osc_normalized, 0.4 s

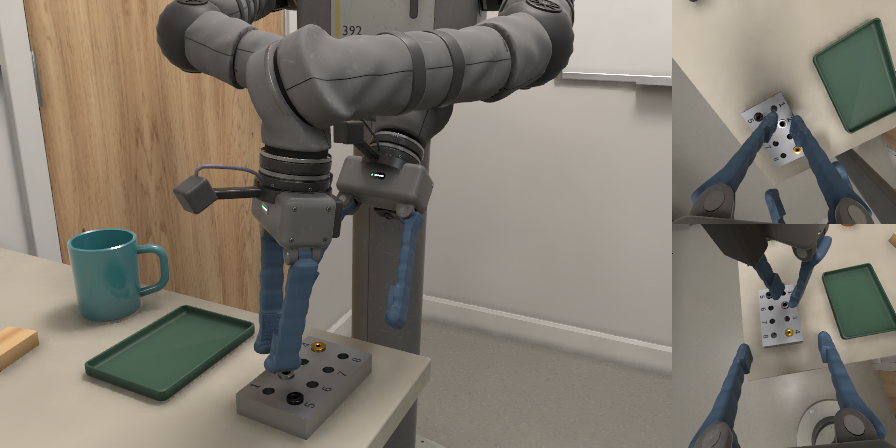R 603 98 64, 61 -13 -78, -20 -98 1, 104. L 702 61 54, 8 -9 -99, -75 -66 0, 20. Camera 1194 285 364, -90 -30 -32, -32 95 0

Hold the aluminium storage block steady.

[0.011, 0.006, -0.017, 0.000, 0.000, 0.000, -0.68, 0.000, 0.000, 0.000, 0.000, 0.000, 0.000, 0.68]
